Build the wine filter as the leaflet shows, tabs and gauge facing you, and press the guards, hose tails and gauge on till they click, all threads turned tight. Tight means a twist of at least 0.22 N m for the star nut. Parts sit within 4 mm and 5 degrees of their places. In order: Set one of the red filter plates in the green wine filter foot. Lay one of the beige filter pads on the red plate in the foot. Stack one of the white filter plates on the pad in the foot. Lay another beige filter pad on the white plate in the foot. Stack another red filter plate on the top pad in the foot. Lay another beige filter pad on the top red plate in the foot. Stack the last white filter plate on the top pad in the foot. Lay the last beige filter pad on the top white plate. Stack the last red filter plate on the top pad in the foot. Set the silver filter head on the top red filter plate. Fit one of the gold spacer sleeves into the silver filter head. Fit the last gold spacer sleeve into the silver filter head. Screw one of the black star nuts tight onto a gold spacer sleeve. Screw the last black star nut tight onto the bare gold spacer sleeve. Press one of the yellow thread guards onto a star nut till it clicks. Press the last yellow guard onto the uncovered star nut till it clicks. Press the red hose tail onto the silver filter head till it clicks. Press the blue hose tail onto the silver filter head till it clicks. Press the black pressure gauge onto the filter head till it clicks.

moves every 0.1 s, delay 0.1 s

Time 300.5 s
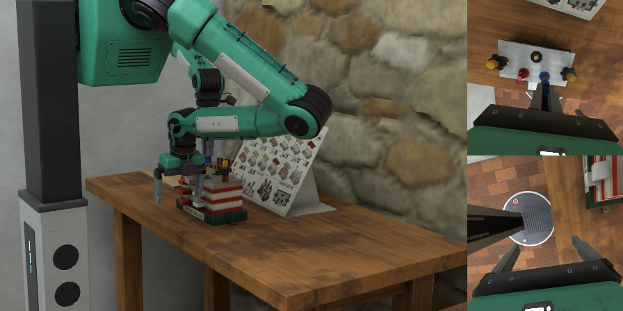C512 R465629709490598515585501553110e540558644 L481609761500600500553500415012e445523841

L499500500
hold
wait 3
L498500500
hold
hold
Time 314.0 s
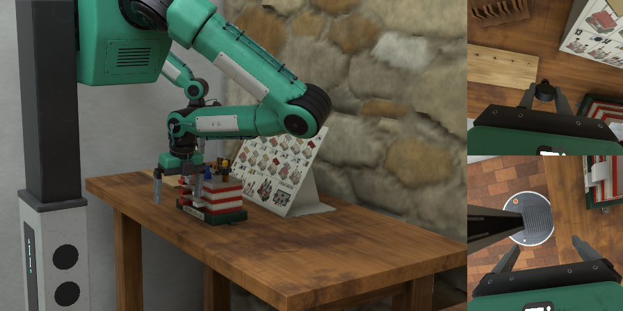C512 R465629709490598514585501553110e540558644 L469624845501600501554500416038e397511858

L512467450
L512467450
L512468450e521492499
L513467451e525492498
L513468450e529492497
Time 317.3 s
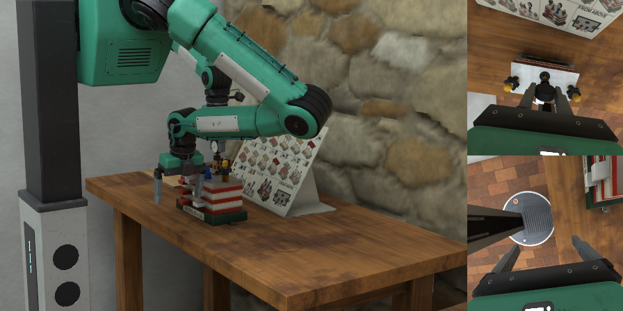C512 R465629709490598514585501553110e540558644 L488608775501600500553500415038e439517846

L493513496506501491500e502509497
L494514497506501490500
L497511499504500493500
L500509501
L503507502500500500500
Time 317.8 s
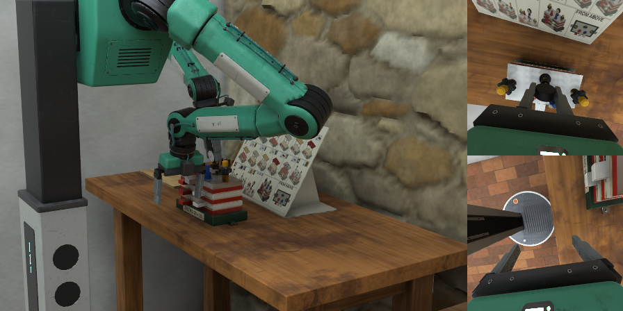C512 R465629709490598515585501553110e540558644 L485615773515599509553500415038e439522845

L503506502499500502500
L503504501497500505500
L502502501495500509500
L502500501494500509500
L501500501495500507500
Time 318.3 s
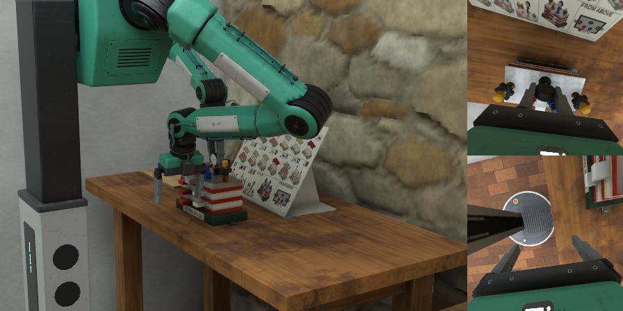C512 R465629709490598515585501553110e540558644 L487618775505600503553500415038e440522844

L500499501497500504500e503496499
hold
L499499499
hold
hold
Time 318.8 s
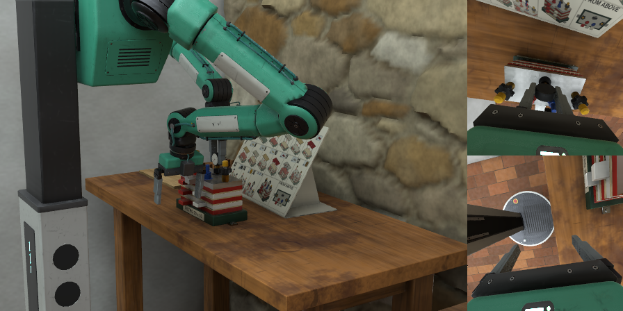C512 R465629709490598515585501553110e540558644 L488618775500600499553499415038e441521844

hold
L499503499
L499506499
L499508500
L499511500
L499513500
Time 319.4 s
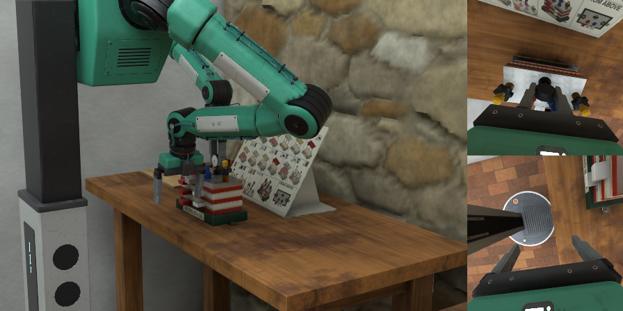C512 R465628709490598515585500553110e540558644 L487619775500600499553499415038e441522844

L500516500
L500517500
hold
hold
L499512500
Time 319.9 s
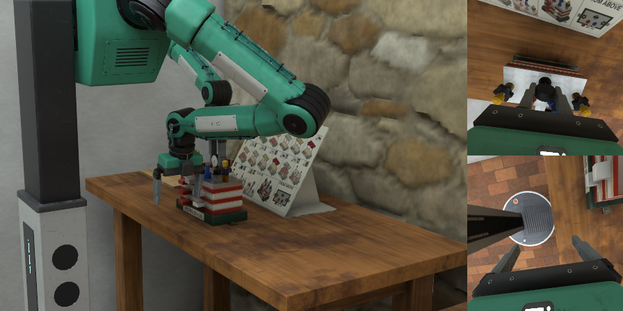C512 R464629709490598515585500553110e540557644 L487619775500600500553500415038e441522844

L499507500
L499501500
L500497500
L500495499
hold
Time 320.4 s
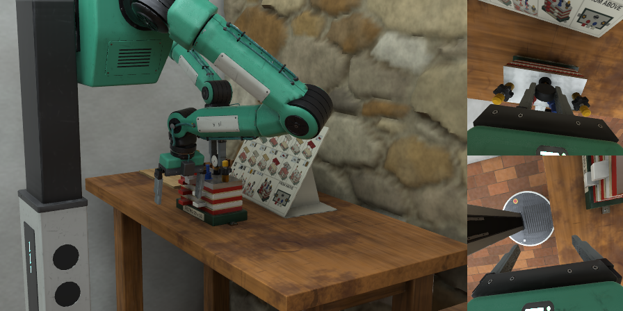C512 R465629709490598514585501553110e540558644 L487619775500600500553500415038e440522844

hold
hold
L499499499
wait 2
L499499499500500500500
L499499499500500500515
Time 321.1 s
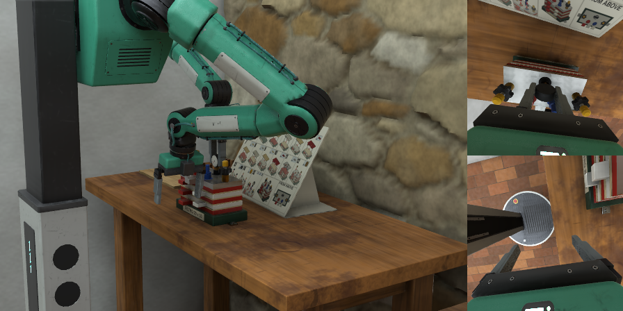C512 R465628709490598514585501553110e540558644 L487619775500600500553500415038e440522844

hold
hold
hold
L499499500
L499492500
L499483500
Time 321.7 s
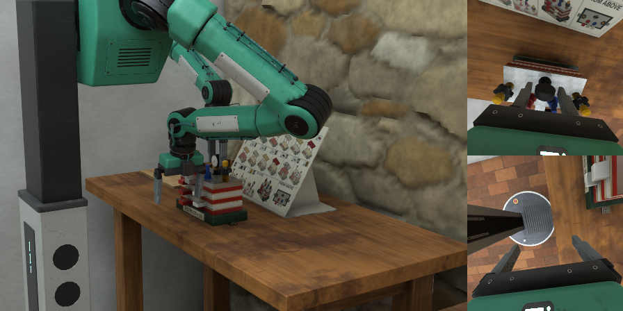C512 R465629709490598514585501553110e540558644 L487619775500600500553500415053e440522844

L498471501
L495462502
L486461506e487474512
L475467512
L466472517
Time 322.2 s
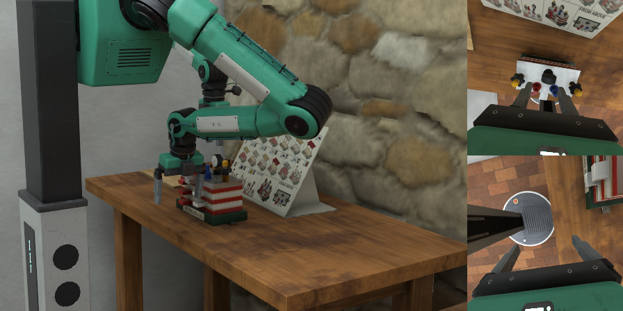C512 R465629709490598515585501553110e540558644 L484602777501600500553499415053e436513848

L461476521
L459479522
L461481521e451484513
L469485516e461486508
L480490509
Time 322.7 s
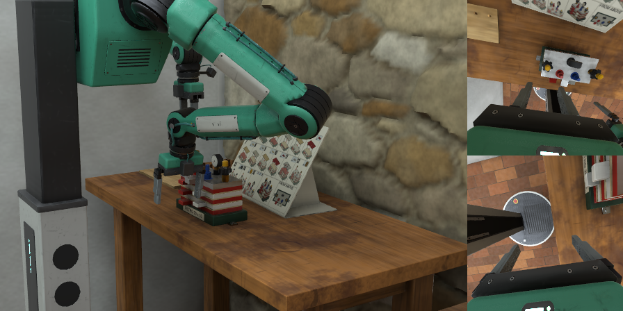C512 R465629709490598514585501553110e540558644 L465591787501600499553499415053e412504857

L490495504
L497498501
hold
hold
hold
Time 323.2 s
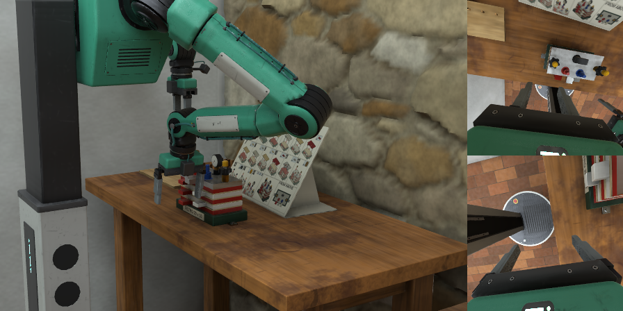C512 R465629709490598514585501553110e540558644 L460588790500600500553499415053e404502858

hold
hold
hold
hold
hold
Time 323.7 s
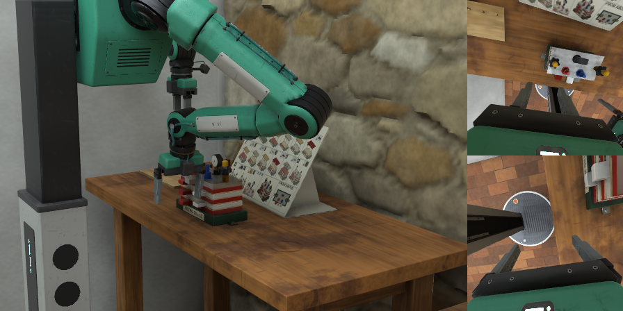C512 R465629709490598514585501553110e540558644 L460588790500600500553500415053e405502858

hold
hold
hold
hold
hold
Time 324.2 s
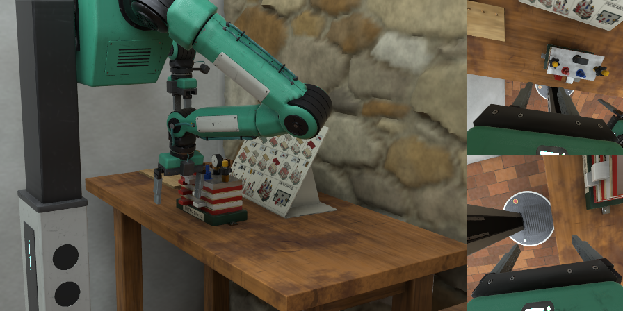C512 R465629709490598514585501553110e540558644 L460588790500600500553500415053e405502858

done
